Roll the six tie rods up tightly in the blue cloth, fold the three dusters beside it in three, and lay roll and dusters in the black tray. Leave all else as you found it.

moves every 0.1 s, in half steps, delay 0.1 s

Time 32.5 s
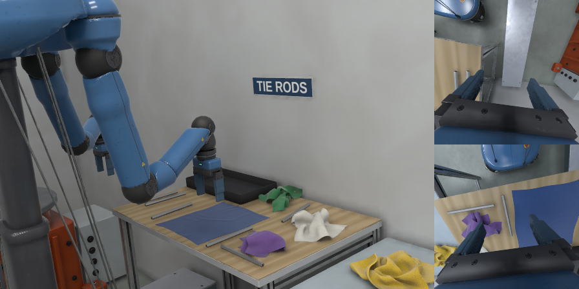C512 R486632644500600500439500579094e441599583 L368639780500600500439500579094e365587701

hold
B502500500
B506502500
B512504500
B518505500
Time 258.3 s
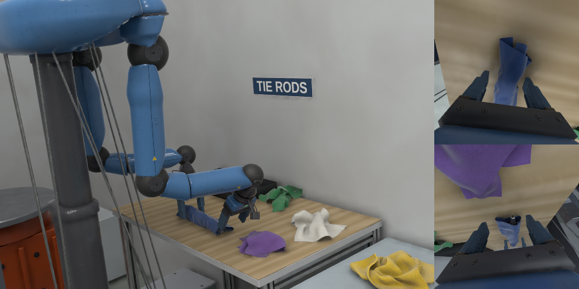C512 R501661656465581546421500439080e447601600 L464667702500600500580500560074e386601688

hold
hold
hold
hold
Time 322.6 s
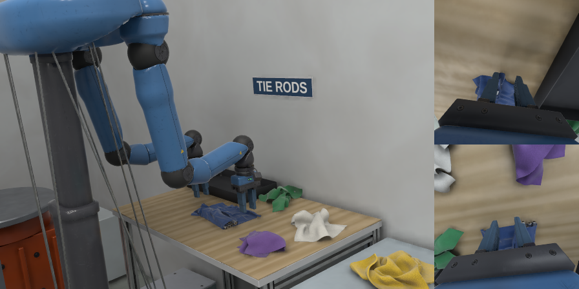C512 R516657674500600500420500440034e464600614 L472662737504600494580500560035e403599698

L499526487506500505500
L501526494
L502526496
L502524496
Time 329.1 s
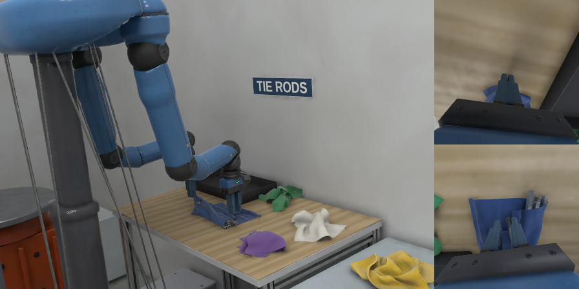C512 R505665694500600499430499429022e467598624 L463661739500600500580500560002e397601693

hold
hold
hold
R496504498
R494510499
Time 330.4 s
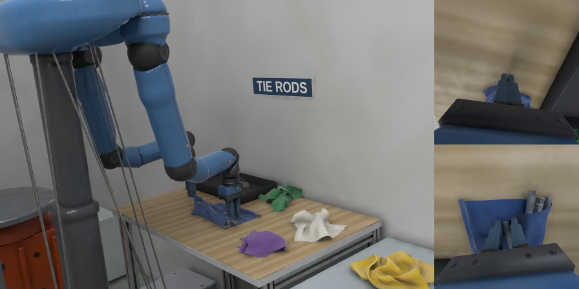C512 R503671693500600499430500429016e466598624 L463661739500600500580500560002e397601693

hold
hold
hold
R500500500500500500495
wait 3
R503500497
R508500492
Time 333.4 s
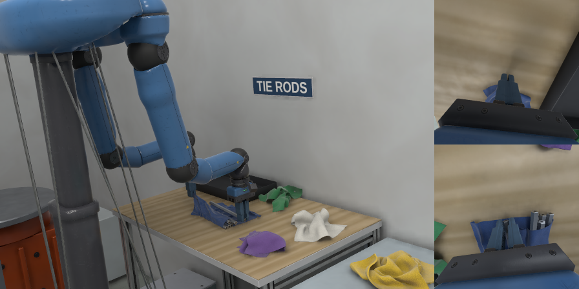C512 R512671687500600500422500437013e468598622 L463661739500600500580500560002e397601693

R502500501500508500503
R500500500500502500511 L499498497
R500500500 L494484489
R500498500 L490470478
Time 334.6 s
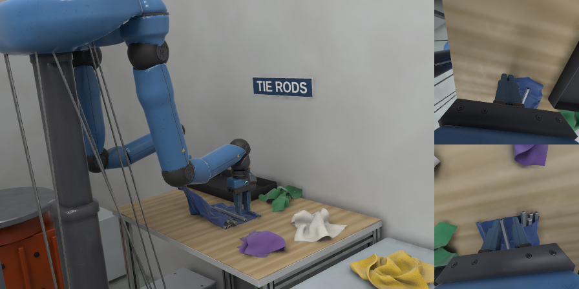C512 R512660680496600505419500442027e464600614 L454648725500600500580500560002e385601686

R490482449510496507500 L463508466
R492486459508498508500 L465516469
R495492478505498504500 L469522475
L472524479
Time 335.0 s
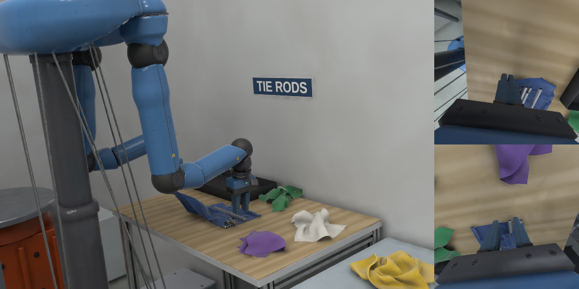C512 R509656668490599513420500440030e458601605 L446650717500600501580500560002e375600681

L473528482
L473530482
L473530482
L475532482
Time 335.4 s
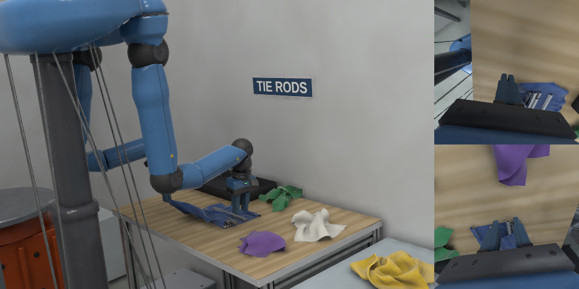C512 R509656668490599513420500440030e457601605 L440656712500600500580500560002e367598678

L475530482
L478526486
R500500500 L486516492
hold
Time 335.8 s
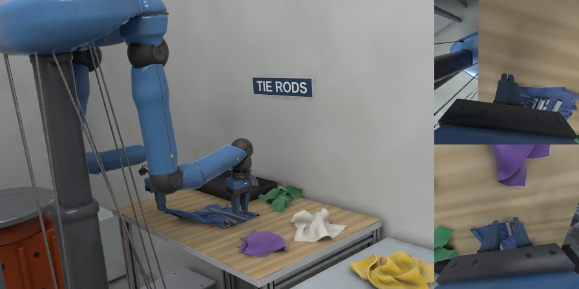C512 R509656668490599513420500440030e457601605 L435662709500600500580500560002e362596676

hold
hold
R497502507499516502503
R493502516497530501504
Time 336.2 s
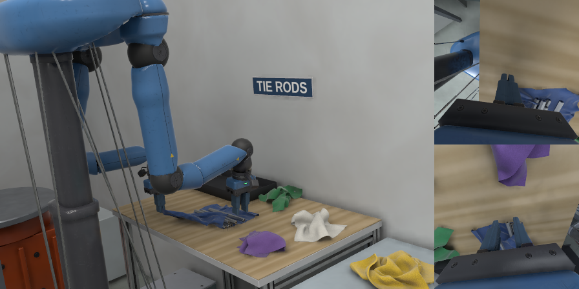C512 R509656668490599513419500441030e457601605 L434663708500600500580500560002e361596676

R491502520496534500500
R491502520496534500506
R491502520496536500500
R492502518496534500500
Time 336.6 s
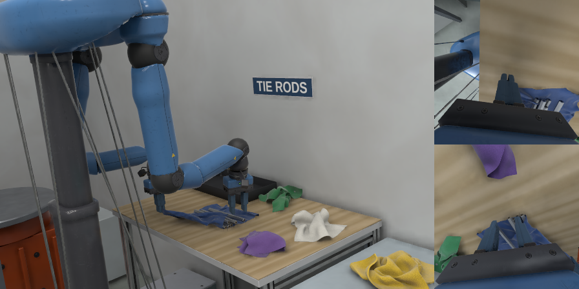C512 R507656672493599512407498464036e458601606 L434663708500600500580500560002e361596676

R492504518496534500500
R491504520497534501503
R491502520497534501500
R492502518496534500500
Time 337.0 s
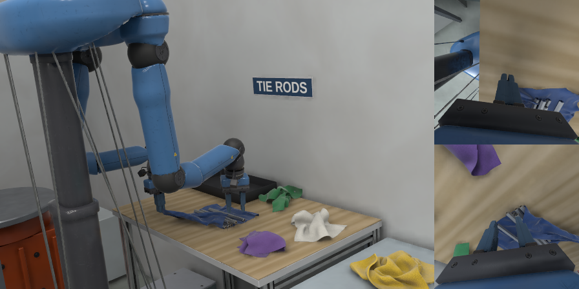C512 R505657676496599511401497490039e458601607 L434663708500600500580500560002e361596676

R492502518496534500500
R490502517496534500503
R489502519497534501500
R491502520497534501500
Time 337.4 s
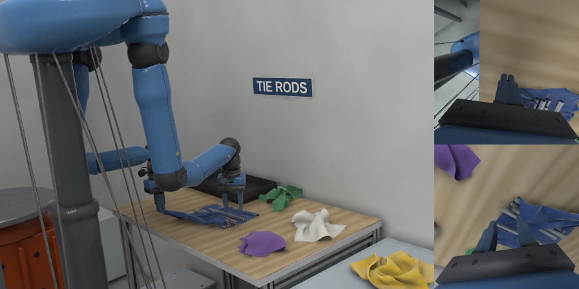C512 R503658681498600508401497517042e459601609 L434663708500600500580500560002e361596676

R491502520496534500500
R492502518496534500504
R492504518497534501500
R489502519497534501500
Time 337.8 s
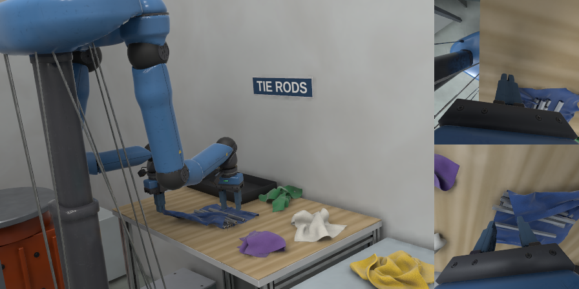C512 R502659685500600505410498542046e461600612 L434663708500600500580500560002e361596676

R489502519496534500500
R490504517496534500503
R492502518496534500500
R491504516496534500500
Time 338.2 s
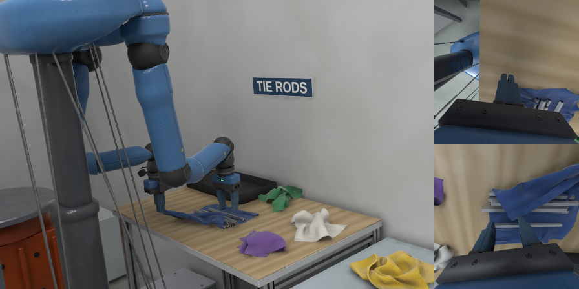C512 R499659689501600502424499565049e462600616 L434663708500600500580500560002e361596676

R491508516497528501500
R492512512499522502500
R497518507499512502500
R498522505
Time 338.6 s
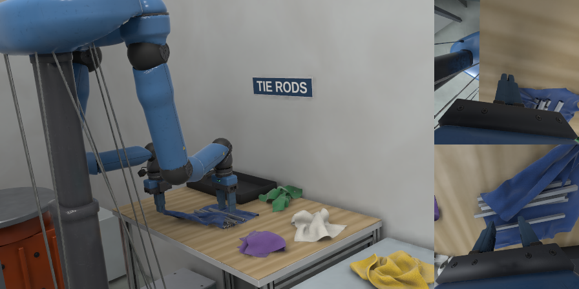C512 R498662692500600500438500579049e463599620 L434663708500600500580500560002e361596676

R497524503
R497524501
R499524502
R499522502
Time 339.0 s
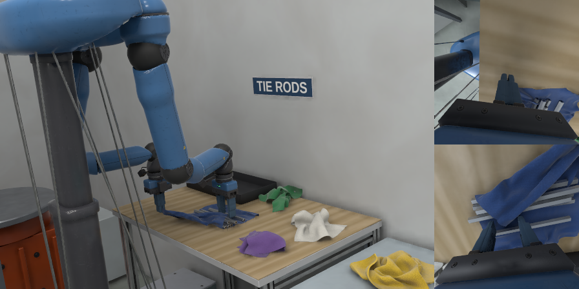C512 R497667693500600500439500579049e464599621 L434663708500600500580500560002e361596676

R497514501
hold
hold
R501498498500500500489
hold
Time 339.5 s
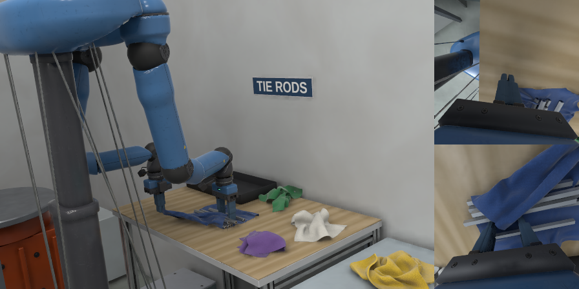C512 R497670693500600500438500579049e464599622 L434663708500600500580500560002e361596676

R500500500
hold
hold
R500498500500500500487
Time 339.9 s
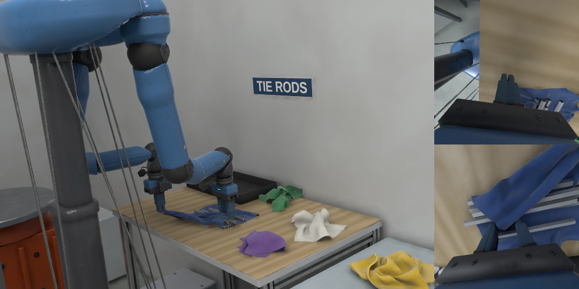C512 R497670693500600500438500579038e464599622 L434663708500600500580500560002e361596676

hold
hold
hold
R498500499501500498490
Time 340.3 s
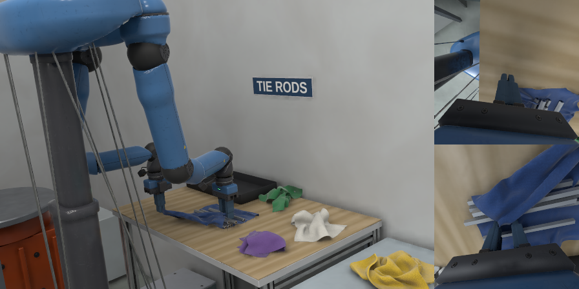C512 R497670693500600500438500579025e464599622 L434663708500600500580500560002e361596676

R498500499501500498490
R500500500500500500497
hold
hold
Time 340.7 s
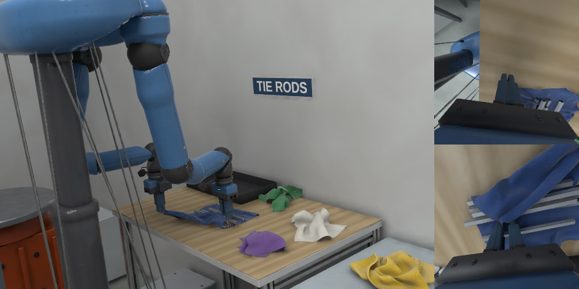C512 R497670693500600500439500579015e464599621 L434663708500600500580500560002e361596676

R500500500500500500508
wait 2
R498498499500500500494
R498498499500500500494
R500500500500500500494
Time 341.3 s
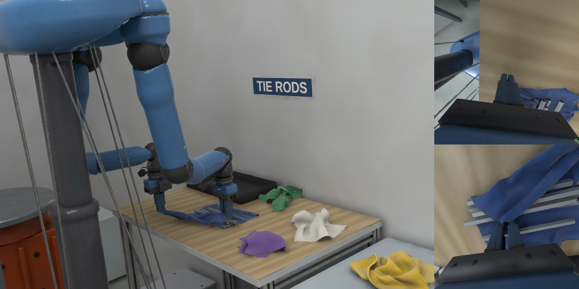C512 R497670693500600500439500579013e464599621 L434663708500600500580500560002e361596676

R500500500500500500494
R500500500500500500494
R500500500500500500495
hold
hold
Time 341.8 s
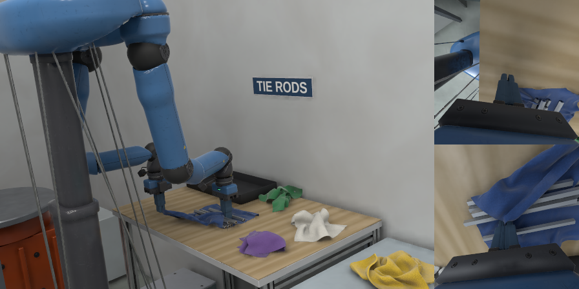C512 R497670693500600500439500579003e464599621 L434663708500600500580500560002e361596676

hold
hold
hold
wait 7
R498484495
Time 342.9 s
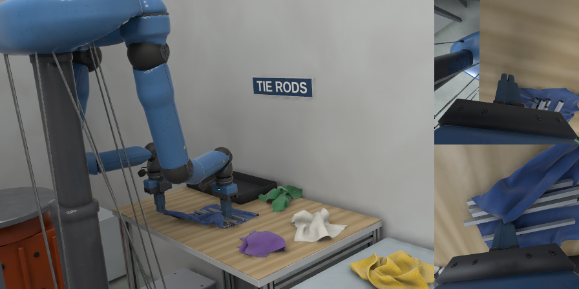C512 R497670693500600500439500579001e464599621 L434663708500600500580500560002e361596676

R499468488
R499462487
R497462483
R493464477500498500500
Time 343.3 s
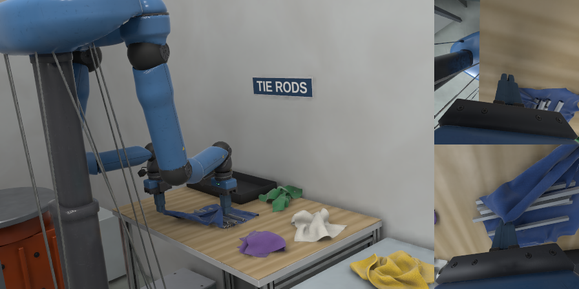C512 R497663691500600500439500579001e463599619 L434663708500600500580500560002e361596676

R489468471500494500500
R482478461498490499500
R477486457498488499500
R476490456499488502500
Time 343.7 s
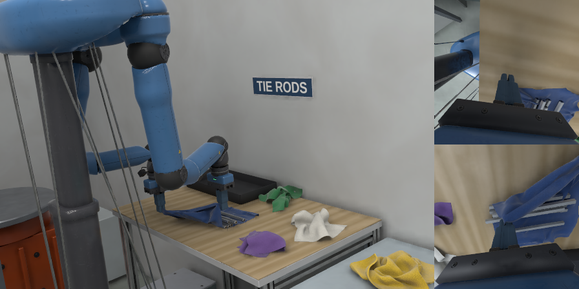C512 R494657683501600500434501575001e460601612 L434663708500600500580500560002e361596676

R476494455499488502500
R476498455500486500500 L498506499
R476504456500486500500 L498514499
R478510462500486500500 L498516499
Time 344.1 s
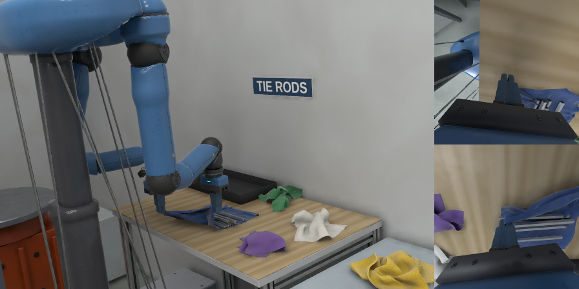C512 R489656673500600500427500568001e455601602 L434664708500600500580500560002e361596676

R479514464500486500500 L497514497
R480516467498486499500 L497514497
R479520469498486499500 L496514498
R481522470500486500500 L496514498
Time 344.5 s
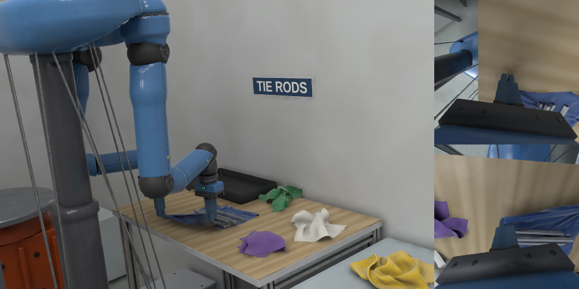C512 R484659666501600500420501560001e451601594 L434668708500600500580500560002e361596676

R481524470499486502500 L496514498
R481524470499486502500 L498508499
R483524470500486500500
R484524471500488500500
